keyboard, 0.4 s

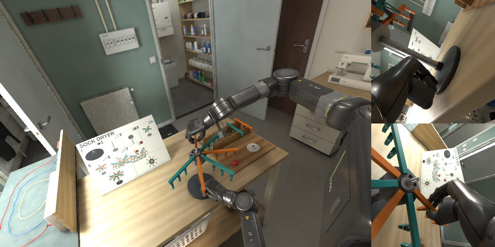R -30 523 618, -11 94 32, -99 -9 -7, 10, tips 15 34 124, 24 59 125, 6 59 125, -10 43 56, -22 42 51. L -16 738 479, -65 74 19, 37 52 -77, 0, tips 21 -44 80, 17 -51 125, 6 -43 75, -10 -40 66, -22 -38 60. Base. Camera 758, -8 56 82, 99 15 0

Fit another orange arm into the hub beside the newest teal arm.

R> d39 s11 e13 z12 thumb 0 -7 0 index 0 10 0 middle 0 8 0 ring 0 -2 3 little 0 -1 3
